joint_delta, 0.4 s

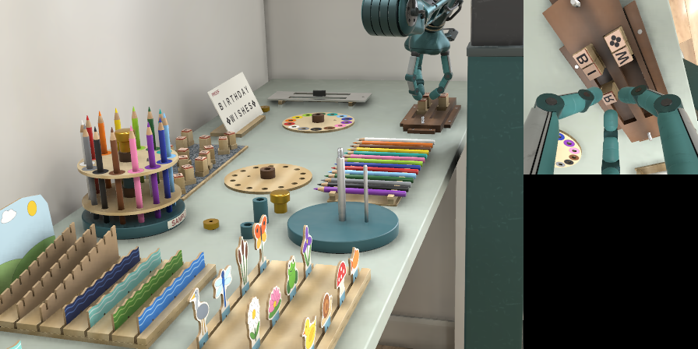R joints 106 -8 106 32 -71 133, 58 -304 56, 6 0 -100, -49 87 -3, 24, tips 0 -20 152, 17 10 152, -18 10 152. Torso joints 812. Base. Camera -179 1640 515, 30 -90 -31, -95 -29 -6

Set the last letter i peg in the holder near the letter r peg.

R436506528502436472502t500499500i501501500m501500499 B500500500
